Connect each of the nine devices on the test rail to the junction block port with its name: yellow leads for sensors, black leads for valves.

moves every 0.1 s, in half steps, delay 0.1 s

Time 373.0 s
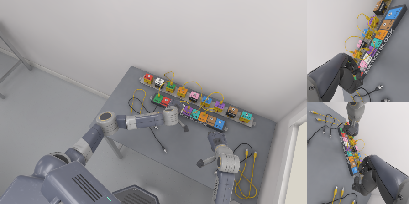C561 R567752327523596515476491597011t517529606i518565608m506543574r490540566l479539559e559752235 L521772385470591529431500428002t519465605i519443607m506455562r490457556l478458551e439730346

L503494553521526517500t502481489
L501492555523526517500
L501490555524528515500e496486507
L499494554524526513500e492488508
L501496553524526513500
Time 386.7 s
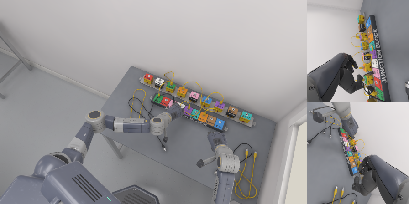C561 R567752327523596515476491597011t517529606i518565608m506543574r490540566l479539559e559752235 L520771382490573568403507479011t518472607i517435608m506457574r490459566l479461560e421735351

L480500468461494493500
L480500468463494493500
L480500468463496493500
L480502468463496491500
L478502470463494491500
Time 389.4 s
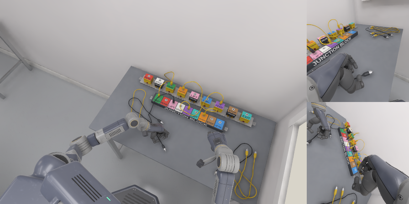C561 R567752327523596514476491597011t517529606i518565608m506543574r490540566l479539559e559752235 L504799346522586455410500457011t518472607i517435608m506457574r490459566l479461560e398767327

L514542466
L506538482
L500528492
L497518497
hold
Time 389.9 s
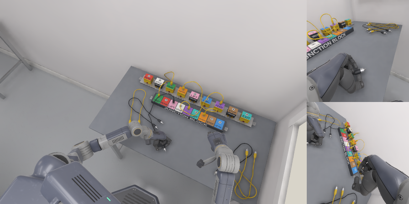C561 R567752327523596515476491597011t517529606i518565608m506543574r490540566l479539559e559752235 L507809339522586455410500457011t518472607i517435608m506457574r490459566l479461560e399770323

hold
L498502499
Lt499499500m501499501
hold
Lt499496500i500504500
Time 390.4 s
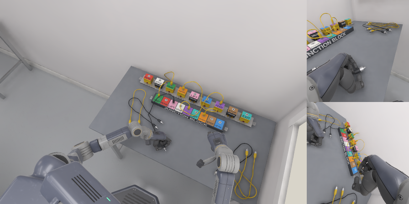C561 R567752327523596515476491597011t517529606i518565608m506543574r490540566l479539559e559752235 L507809339522586455410500457011t518471607i517435608m506457574r490459566l479461560e399770323

Lt500495500i501505500
Li501505500m499500501
Li501505500
Li500499500
Lt499500498i500503498l500499499
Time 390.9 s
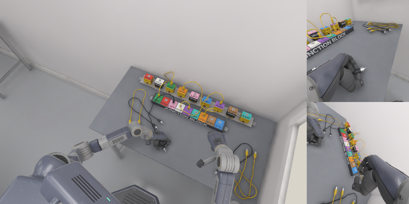C561 R567752327523596515476491597011t517529606i518565608m506543574r490540566l479539559e559752235 L507809339522586455410500457004t518467607i518440608m506456574r490459566l479461560e399770323

Lt500495496i501508495m500500497r500500498l500500498
Lt501490494i502513493r500500497l501500497
Li502510495m500500497r500500497l501500497
Lt501491497i502508497m500500497r500500497
Lt500496499i501505499m500500497r500500497l501500497
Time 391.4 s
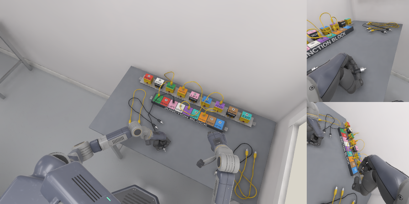C561 R567752327523596515476491597011t517529606i518565608m506543574r490540566l479539559e559752235 L507810339522586455410500457002t518466605i519442606m506456570r490460562l479461557e399770323

L498498499m500500497
Lm500500497r500500497l500500498
Lm500500497l500500498
Lm500500497r500499497l500499498
hold
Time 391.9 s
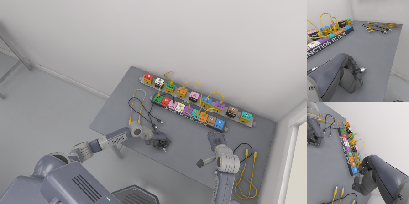C561 R567752327523596515476491597011t517529606i518565608m506543574r490540566l479539559e559752235 L507809339522586455410500457002t518466606i519441608m506456565r490460558l479461553e399770323

Li501506497m500499498l500499499
hold
Lr499499499l500499499
Lt501494497i501507496
L498496500t501492496i501509495r500498499l500499499
L498488500
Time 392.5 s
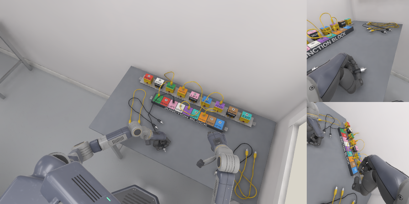C561 R567752327523596515476491597011t517529606i518565608m506543574r490540566l479539559e559752235 L507809340522586455410500457003t518466606i518442608m506455563r490457556l478459551e399770323

L497470503t501491496i502510495e496490516
L493454506502500501500
L492440508507500504500
L494430510514500507500
L494422510521500511500t501489495i502512494
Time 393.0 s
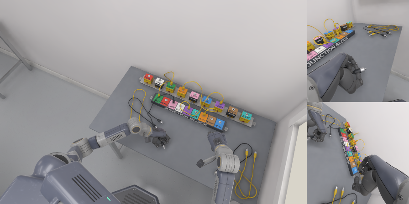C561 R567752327523596515476491597011t517529606i518565608m506543574r490540566l479539559e559752235 L505794342518591462410500456003t518466606i519442608m506455563r490457556l478458551e399766328

L494418508528500514500t501486494i502514492
L493422506530500513500t502484492i502516490e515454552
L495430505526500512500t503482490i501518488
L495454503516500508500t503480489i503519487
L497478503507500504500t503481489i504518488
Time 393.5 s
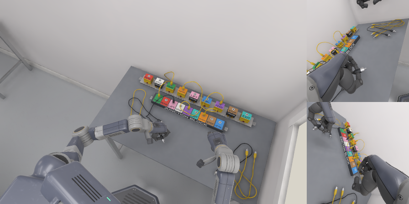C561 R567752327523596515476491597011t517529606i518565608m506543574r490540566l479539559e559752235 L504778345509598482410500456002t518466606i519443608m506455563r490457556l478458551e402756340

L498492500t502485492i503515491m500499499r499499499l500499500
Lt502490495i502511494m500499498l500499499
L498498499502500500500t502491496i502510495m500500499
hold
Lm500500501l500501501
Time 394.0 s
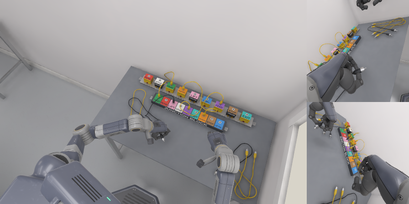C561 R567752327523596515476491597011t517529606i518565608m506543574r490540566l479539559e559752235 L504777345508598484410500456003t519466606i518442608m506455562r489456555l478457550e403755340

hold
L498500499
hold
L498502499i502510494r500501501l501500500
hold
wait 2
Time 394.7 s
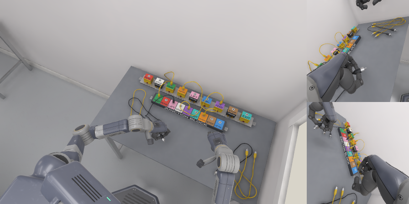C561 R567752327523596515476491597011t517529606i518565608m506543574r490540566l479539559e559752235 L504777345508598484410500456003t519466606i519442608m506455562r490457556l478458551e403755340

hold
B503500500
B512500500
B524500500
B535500500
B542501500
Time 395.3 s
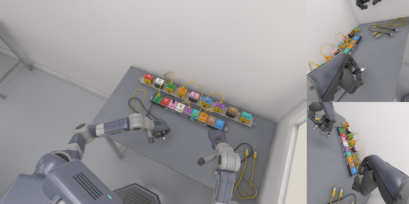C561 R570751332523596515476491597011t517529606i518565608m506543574r490540566l479539559e563752244 L507777350508598485410501456003t519466606i519442608m506455562r490457556l478458551e407755349

B545501500
B544500500
B538500500
B528500500
B516500500
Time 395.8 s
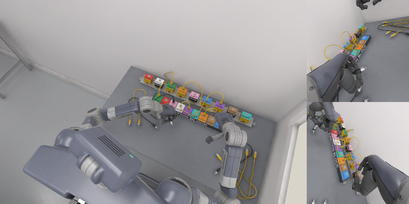C561 R581752355523596514476491597011t517529606i518565608m506543574r490540566l479539559e573752263 L518778373508598484410500456003t519466606i519442608m506455562r490457556l478458551e416755368

hold
L494496493
hold
hold
hold
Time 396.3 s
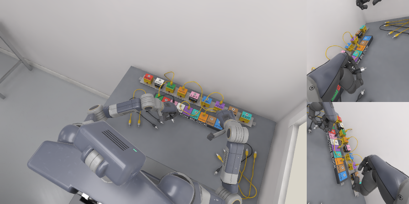C561 R581751355523596515477491597011t517529606i518565608m506543574r490540566l479539559e573752264 L518777373508598484410501456003t519466606i519442608m506455562r490457556l478458551e417755369

hold
hold
hold
hold
hold
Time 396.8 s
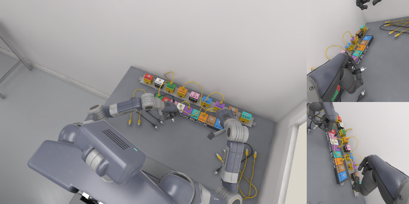C561 R581752356523596515476491597011t517529606i518565608m506543574r490540566l479539559e573752265 L518777374508598484410500456003t519466606i519442608m506455562r490457556l478458551e417755370

hold
L500498502502500501500
L503494505505502503500t500491496i502511493
L511486512514504505500
L519480518523506509500
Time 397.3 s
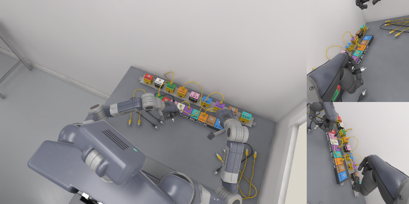C561 R581752356523596514476491597011t517529606i518565608m506543574r490540566l479539559e573752265 L519777376506599487410500457003t519466606i520442608m506455562r490457556l478458551e419753372

L522476523528506512500
L526474529532506513500
L529472532534508512500
L532474535533508510500
L535478543533508510500
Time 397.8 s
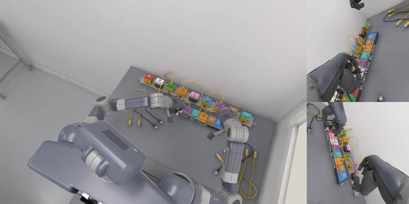C561 R581752356523596514476491597011t517529606i518565608m506543574r490540566l479539559e573752265 L527770385495599516407502463003t518466606i520442608m506455562r490457556l478458551e431741378

L541482549533508510500t502490496e547454513
L545486555533508510500t502488494i501513491
L548486558535506508500t502485493i501515490
L548486558535506508500t502483491i502517488
L546486559535508508500t502481490i503518487
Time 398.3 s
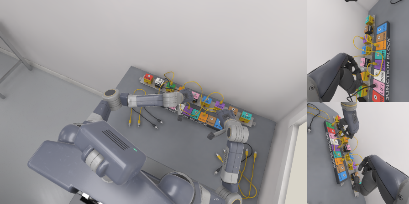C561 R581752356523596514476491597011t517529606i518565608m506543574r490540566l479539559e573752265 L539765401488588547405503470003t518466606i520443608m506455562r490457556l478458551e444731379

L546488561535508508500t503479488i504520485e545472491
L546490559534508506500e547474488
L546492559534508506500i504520486e545484483
L543498555534506506500e546490478
L533518543534506504500
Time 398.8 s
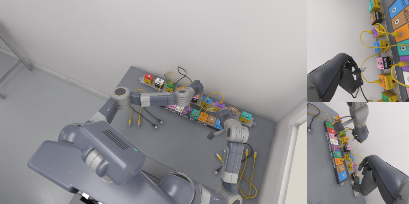C561 R581752356523596514476491597011t517529606i518565608m506543574r490540566l479539559e573752265 L553762419486567573402504478002t519466606i519443607m506455562r490457556l478458551e457725375

L522540530532508504500
L511558518530508503500
L504562509525506502500
L500544502516504500500
L498520499508502500500t502483491i503516489r500499499
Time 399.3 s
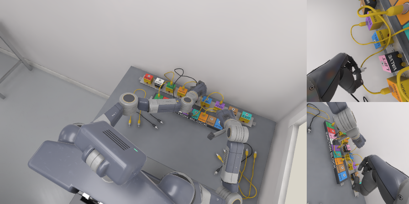C561 R581752356523596514476491597011t517529606i518565608m506543574r490540566l479539559e573752265 L559773426489544589401505485002t519466606i519443607m506455562r490457556l478458551e463731369

L498506499t501488494i502513492m500500499l500499499
L496502499t501491497i502510495
Li500510494
Lm500500501l501500501
hold
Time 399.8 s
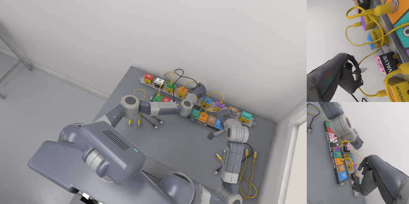C561 R581752356523596515476491597011t517529606i518565608m506543574r490540566l479539559e573752265 L559775426489542590401505485003t519467607i518443608m506455561r490456555l477457550e463732369

L498498499
hold
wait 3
L496496499
hold
L496496499
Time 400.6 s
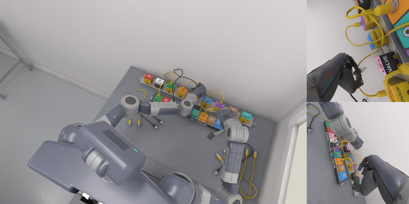C561 R581752356523596515476491597011t517529606i518565608m506543574r490540566l479539559e573752265 L559775426489543590401505485003t519467607i518443608m506455563r490456555l478458551e463732369

hold
Lt501489495i502509495r500501500
L496500499
L496510501501500504500
L497522503500500508500
L500534502499500511500
